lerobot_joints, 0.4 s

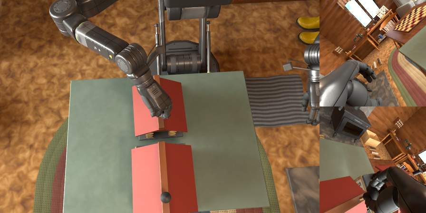R joints 94 55 -78 104 81 -59 8, 545 -192 1000, 15 0 -99, 75 66 11, 11, tips 15 31 124, 24 57 125, 7 57 125, -10 43 56, -22 42 51. L joints 94 70 -97 109 38 -47 58, 575 340 933, 33 8 -94, -94 6 -33, 42, tips 14 -18 124, 24 -75 125, 6 -75 126, -10 -40 66, -21 -39 60. Torso joints 245. Base. Camera 854 -219 1850, -36 3 -93, 7 100 0
{"right_j1.pos": 94.1, "right_j2.pos": 55.5, "right_j3.pos": -77.9, "right_j4.pos": 104.1, "right_j5.pos": 80.9, "right_j6.pos": -59.0, "right_j7.pos": 7.9, "right_grip.pos": 12, "right_thumb_x.pos": 15.5, "right_thumb_y.pos": 30.6, "right_thumb_z.pos": 123.8, "right_index_x.pos": 24.0, "right_index_y.pos": 56.8, "right_index_z.pos": 125.3, "right_middle_x.pos": 6.6, "right_middle_y.pos": 57.3, "right_middle_z.pos": 125.1, "right_ring_x.pos": -10.1, "right_ring_y.pos": 43.4, "right_ring_z.pos": 55.6, "right_little_x.pos": -22.1, "right_little_y.pos": 42.1, "right_little_z.pos": 51.0, "left_j1.pos": 94.4, "left_j2.pos": 69.5, "left_j3.pos": -96.6, "left_j4.pos": 109.3, "left_j5.pos": 38.2, "left_j6.pos": -47.0, "left_j7.pos": 58.2, "left_grip.pos": 44, "left_thumb_x.pos": 14.4, "left_thumb_y.pos": -17.8, "left_thumb_z.pos": 124.0, "left_index_x.pos": 23.7, "left_index_y.pos": -75.2, "left_index_z.pos": 125.2, "left_middle_x.pos": 6.4, "left_middle_y.pos": -75.2, "left_middle_z.pos": 125.5, "left_ring_x.pos": -9.8, "left_ring_y.pos": -40.0, "left_ring_z.pos": 66.3, "left_little_x.pos": -21.4, "left_little_y.pos": -39.1, "left_little_z.pos": 59.5, "t1.pos": 245.0, "forward.pos": 0.0, "left.pos": 0.0, "turn_left.pos": 0.0}

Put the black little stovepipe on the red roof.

{"right_j1.pos": 93.9, "right_j2.pos": 55.8, "right_j3.pos": -77.9, "right_j4.pos": 104.3, "right_j5.pos": 80.9, "right_j6.pos": -58.9, "right_j7.pos": 7.8, "right_grip.pos": 0, "right_thumb_x.pos": 16.4, "right_thumb_y.pos": 39.9, "right_thumb_z.pos": 121.5, "right_index_x.pos": 22.7, "right_index_y.pos": 51.5, "right_index_z.pos": 123.3, "right_middle_x.pos": 6.3, "right_middle_y.pos": 52.4, "right_middle_z.pos": 123.1, "right_ring_x.pos": -10.3, "right_ring_y.pos": 43.7, "right_ring_z.pos": 55.3, "right_little_x.pos": -21.7, "right_little_y.pos": 42.1, "right_little_z.pos": 51.2, "left_j1.pos": 94.4, "left_j2.pos": 69.5, "left_j3.pos": -96.6, "left_j4.pos": 109.3, "left_j5.pos": 38.2, "left_j6.pos": -47.1, "left_j7.pos": 58.2, "left_grip.pos": 44, "left_thumb_x.pos": 14.5, "left_thumb_y.pos": -17.2, "left_thumb_z.pos": 124.0, "left_index_x.pos": 23.8, "left_index_y.pos": -74.6, "left_index_z.pos": 125.1, "left_middle_x.pos": 6.4, "left_middle_y.pos": -75.3, "left_middle_z.pos": 125.5, "left_ring_x.pos": -9.8, "left_ring_y.pos": -39.8, "left_ring_z.pos": 66.1, "left_little_x.pos": -21.3, "left_little_y.pos": -39.2, "left_little_z.pos": 59.4, "t1.pos": 245.0, "forward.pos": 0.0, "left.pos": 0.0, "turn_left.pos": 0.0}
